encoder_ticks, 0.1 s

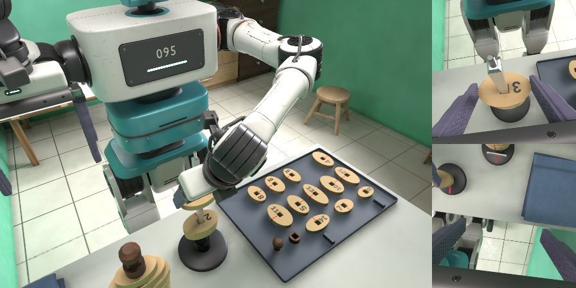R joints -9 120 37 126 -51 92 -131, 300 -290 357, 0 0 -100, 0 -100 0, 128. L joints 93 -3 -97 62 -53 100 -115, 359 -54 210, -56 1 -83, 3 100 0, 87. Torso joints 370. Base. Camera 750 -251 672, -68 42 -60, 54 84 -2
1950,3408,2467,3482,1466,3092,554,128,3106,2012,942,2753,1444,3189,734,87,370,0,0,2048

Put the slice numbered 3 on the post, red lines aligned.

1950,3409,2468,3480,1468,3093,554,128,3070,2006,899,2746,1426,3142,706,78,369,0,0,2048
